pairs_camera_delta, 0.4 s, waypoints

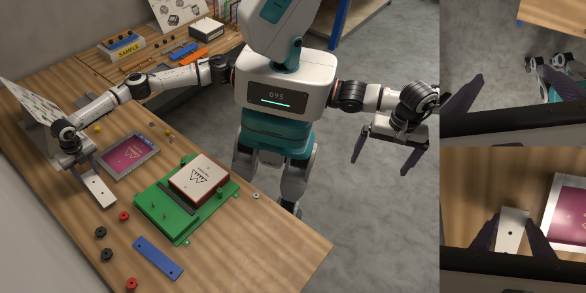R -511 118 1212, 2 66 75, 69 -55 47, 57. L 472 53 921, 2 66 75, -94 -25 25, 128. Base. Camera 1026, -2 -66 -75

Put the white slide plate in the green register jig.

R: position x=+49 y=-24 z=-67 rotation rx=-0.1 ry=+0.0 rz=-0.1 grip=-9 | L: position x=+0 y=+0 z=+0
